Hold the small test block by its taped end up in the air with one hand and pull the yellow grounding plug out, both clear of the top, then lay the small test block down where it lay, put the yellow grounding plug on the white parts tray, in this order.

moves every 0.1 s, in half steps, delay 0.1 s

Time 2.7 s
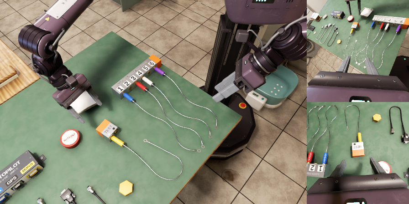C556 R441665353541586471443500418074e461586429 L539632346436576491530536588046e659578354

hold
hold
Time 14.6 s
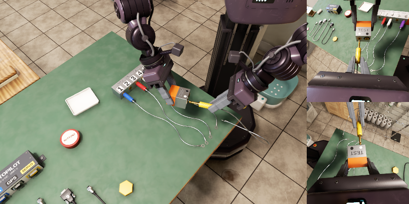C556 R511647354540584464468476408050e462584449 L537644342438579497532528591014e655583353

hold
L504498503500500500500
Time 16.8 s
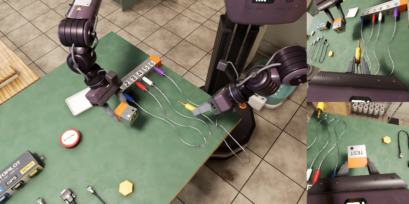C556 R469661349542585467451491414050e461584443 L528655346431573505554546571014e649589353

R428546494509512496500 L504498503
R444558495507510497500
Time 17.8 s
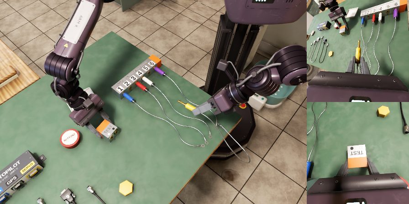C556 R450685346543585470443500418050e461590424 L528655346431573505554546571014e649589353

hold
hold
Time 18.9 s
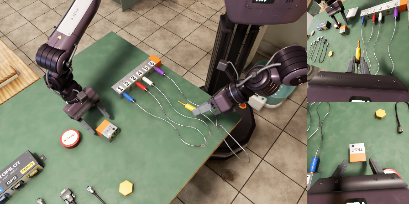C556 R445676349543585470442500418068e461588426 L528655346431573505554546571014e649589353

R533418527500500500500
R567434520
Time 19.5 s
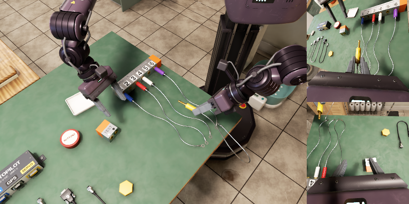C556 R467658354542585468441498419068e461584446 L528655346431573505554546571014e649589353

R605466507498500498500e504510523
R603466504
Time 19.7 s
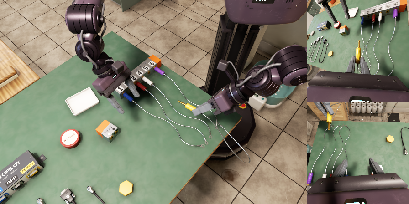C556 R478654355542585468441498419065e462584450 L528655346431573505554546571014e649590353

R605468507498502498500
R605468507
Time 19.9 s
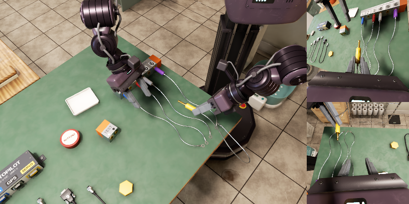C556 R490650355542585467441498419046e462585452 L528655346431573505554546571014e649589353

R601466506498500500500
R591470506498500500500
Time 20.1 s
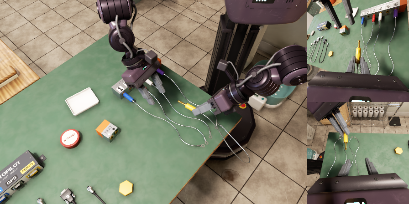C556 R501647355542584466440498420046e463585454 L528655346431573505554546571014e649589353

R577476503
R556482503
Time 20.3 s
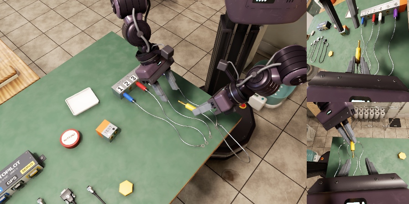C556 R508645356542584466440497420046e462584452 L528655346431573505554546571014e649589353

R538486503
R520492504
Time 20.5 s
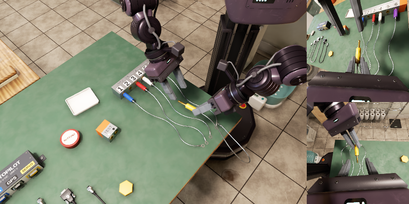C556 R515643356542584466440497420046e462584451 L528655346431573505554546571014e649589353

hold
hold
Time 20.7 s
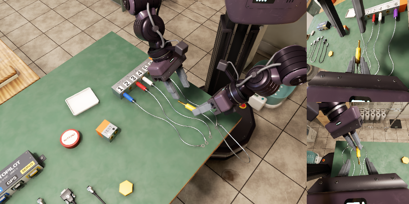C556 R517642356542584466440497420046e462584450 L528655346431573505554546571014e649589353

R507510497
R512522492
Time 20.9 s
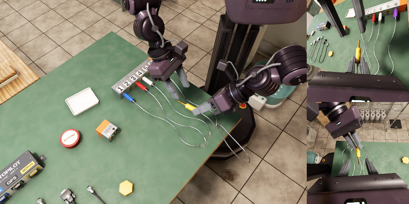C556 R517642356542584466440497420046e462584450 L528655346431573505554546571014e649589353

R517532487
R520538484
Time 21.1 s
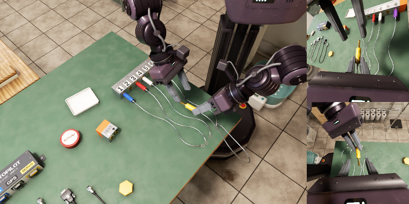C556 R519645354542584466440497420046e461584448 L528655346431573505554546571014e649589353

R519536485
R516530489498500500460
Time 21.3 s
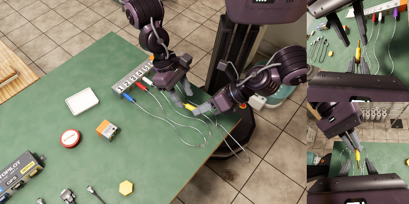C556 R521650352542584466440498420046e461584445 L528655346431573505554546571014e649589353

R513522494498500500460
R511516496500502500460
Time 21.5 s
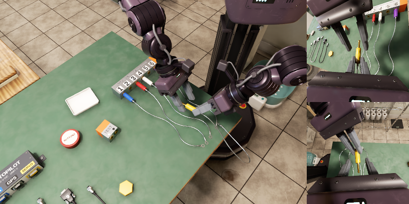C556 R522653351542584466440497420046e461584442 L528655346431573505554546571014e649589353

hold
hold
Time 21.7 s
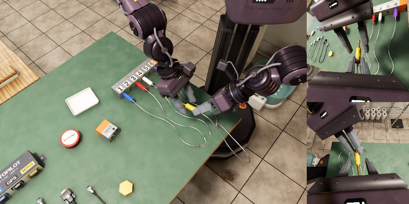C556 R523655350542584466440498420041e461585441 L528655346431573505554546571014e649589353

R502498502500500502466
hold
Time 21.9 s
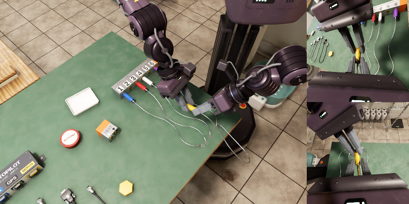C556 R523655350542584465440498420020e461585440 L528655346431573505554546571014e649589353

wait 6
L502498502500500500526
hold
hold
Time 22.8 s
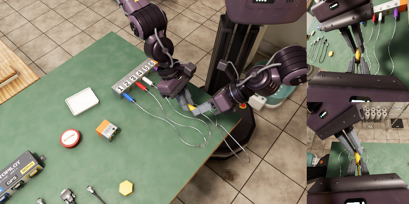C556 R523655350542584466440497420014e461585440 L528655346431572504553546571014e649590353

hold
hold
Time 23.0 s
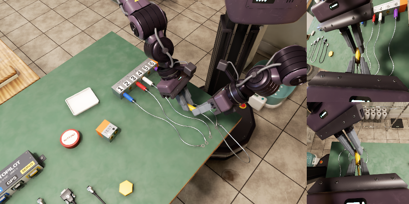C556 R523655350542584465440497420014e460585440 L527655346431572505553546571021e649590353

hold
L508494502
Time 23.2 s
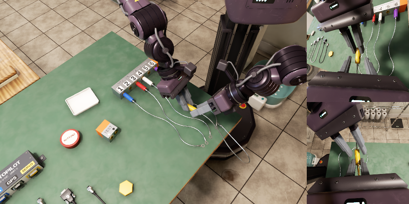C556 R523655350542584465440497420014e460585440 L527655346431572505553546571040e649590353

L518484502
R495498505500504500500 L529472500
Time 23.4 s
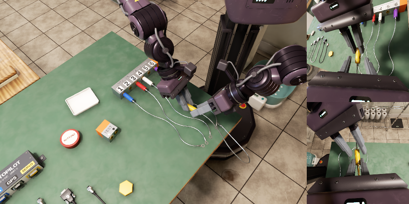C556 R523655350542584465440497420014e460585440 L528655346431573505554546571040e649589353

R480498508498510500500 L541460498
R462500515498518500500 L552452494
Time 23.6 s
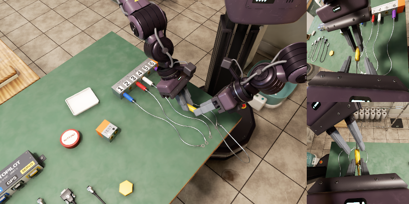C556 R522655351541584465439497421014e461584441 L531652346431572505553546571040e652588353

R445502520500528498500e508504555 L563450490
R426502524500536498500e513508568 L564454486
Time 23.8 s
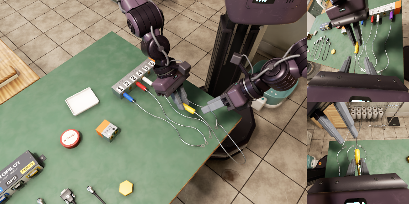C556 R519655351540584463435497424014e461584446 L535648345431572504553546571040e658585354

R413502528500542500500 L558462485
R404504530500546500500 L545472489
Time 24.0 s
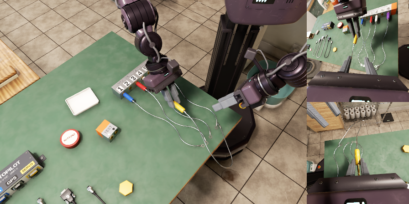C556 R510656354534584457424498435014e463585454 L544642343431572504553547571040e665582355

R402504533500548500500 L532482492
R402504531500548500500e527500558 L517486495
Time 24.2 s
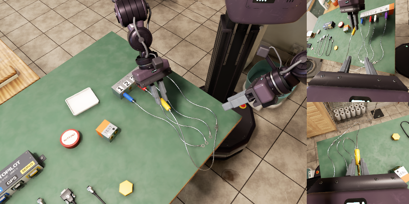C556 R502656357528584453416498446014e466584463 L548639342431572504553547571040e670580356

R402504531500548500500e527504550 L509494498
R400504533500548500500e524502544
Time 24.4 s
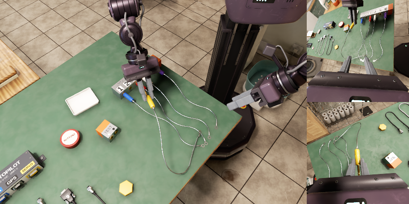C556 R488657361517584448406498466014e469584471 L551637341431572504553546571040e671580357

R401504535500546500500e524500535
R403504536500546500500e519500526
